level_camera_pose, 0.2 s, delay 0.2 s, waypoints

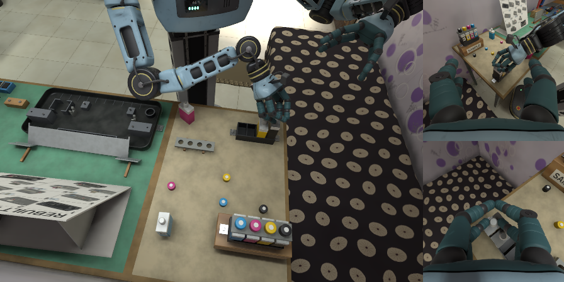R 226 549 413, 52 66 -54, -72 0 -69, 0, tips 19 -4 131, 19 9 130, -19 14 130, -19 -14 131. L 358 388 489, -73 41 -55, -61 -1 79, 112, tips 19 66 131, 19 -66 131, -19 -66 131, -19 66 131. Base. Camera 679, 3 86 51, 100 -3 0
R557637353552566446428500431000t500500500i500500500m500500500r500500500 L589597372427541445439499579112t500500500i500500500m500500500r500500500 B500500500

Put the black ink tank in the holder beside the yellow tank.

R557640353t500502499i500497499m500496499r500504499
